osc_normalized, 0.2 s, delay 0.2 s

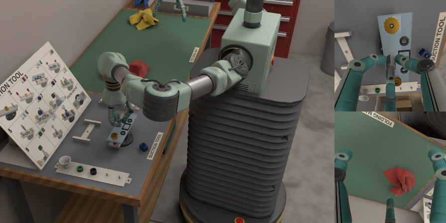R 410 -191 1059, 0 0 -100, 0 100 0, 142, tips 0 -82 147, 71 41 147, -71 41 147. L 397 402 892, -1 0 -100, -87 -50 0, 19, tips 0 18 147, 15 -8 146, -15 -8 147. Base. Camera -157 1327 1784, 28 -73 -63, -93 -36 0

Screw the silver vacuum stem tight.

[0.000, 0.000, 0.000, 0.000, 0.000, 0.000, -1.00, 0.000, 0.000, 0.000, 0.000, 0.000, 0.000, 0.000, 0.000, 0.000, 0.003, -0.002, 0.001, -0.001, 0.001, 0.690, 0.60, 0.000, -0.006, 0.001, 0.007, -0.002, 0.003, 0.000, 0.000, 0.000, 0.000, 0.000, 0.000]
